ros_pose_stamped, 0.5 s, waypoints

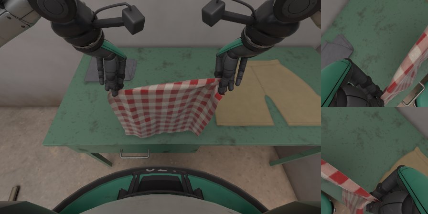R 324 -161 1139, -37 -1 -93, 93 2 -37, 0, tips 15 43 125, 23 50 126, 4 48 126, -13 47 122, -28 49 109. L 321 117 1137, -37 9 -92, -90 22 38, 0, tips 15 -37 126, 21 -51 126, 5 -51 126, -12 -47 122, -27 -49 109. Base. Head 0 56. Camera 79 0 1424, 54 0 -84, 0 -100 0
right_pose: {position: {x: 0.3244, y: -0.1609, z: 1.1391}, orientation: {x: -0.685, y: -0.703, z: 0.136, w: 0.133}}
right_gripper: {position: 0.0000}
right_thumb: {thumb_x: 0.0146, thumb_y: 0.0434, thumb_z: 0.1250}
right_index: {index_x: 0.0232, index_y: 0.0504, index_z: 0.1257}
right_middle: {middle_x: 0.0035, middle_y: 0.0482, middle_z: 0.1264}
right_ring: {ring_x: -0.0126, ring_y: 0.0471, ring_z: 0.1216}
right_little: {little_x: -0.0281, little_y: 0.0492, little_z: 0.1094}
left_pose: {position: {x: 0.3205, y: 0.1165, z: 1.1373}, orientation: {x: 0.608, y: -0.770, z: -0.152, w: 0.122}}
left_gripper: {position: 0.0000}
left_thumb: {thumb_x: 0.0148, thumb_y: -0.0373, thumb_z: 0.1259}
left_index: {index_x: 0.0212, index_y: -0.0509, index_z: 0.1257}
left_middle: {middle_x: 0.0045, middle_y: -0.0509, middle_z: 0.1262}
left_ring: {ring_x: -0.0124, ring_y: -0.0468, ring_z: 0.1220}
left_little: {little_x: -0.0271, little_y: -0.0492, little_z: 0.1094}
base: {forward: 0.0000, left: 0.0000, turn_left: 0.000}
head: {pan: 0.000, tilt: 0.979}

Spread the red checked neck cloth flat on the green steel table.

right_pose: {position: {x: 0.3307, y: -0.1613, z: 1.1271}, orientation: {x: -0.688, y: -0.705, z: 0.124, w: 0.122}}
right_thumb: {thumb_x: 0.0164, thumb_y: 0.0630, thumb_z: 0.1173}
right_index: {index_x: 0.0199, index_y: 0.0373, index_z: 0.1209}
right_middle: {middle_x: 0.0041, middle_y: 0.0411, middle_z: 0.1227}
right_ring: {ring_x: -0.0126, ring_y: 0.0474, ring_z: 0.1219}
right_little: {little_x: -0.0271, little_y: 0.0499, little_z: 0.1094}
left_pose: {position: {x: 0.3272, y: 0.1164, z: 1.1255}, orientation: {x: 0.610, y: -0.772, z: -0.140, w: 0.110}}
left_thumb: {thumb_x: 0.0174, thumb_y: -0.0617, thumb_z: 0.1169}
left_index: {index_x: 0.0200, index_y: -0.0407, index_z: 0.1214}
left_middle: {middle_x: 0.0044, middle_y: -0.0444, middle_z: 0.1232}
left_ring: {ring_x: -0.0124, ring_y: -0.0467, ring_z: 0.1219}
left_little: {little_x: -0.0270, little_y: -0.0491, little_z: 0.1094}
base: {forward: 0.0001, left: -0.0001, turn_left: 0.000}
head: {pan: -0.002, tilt: 0.976}
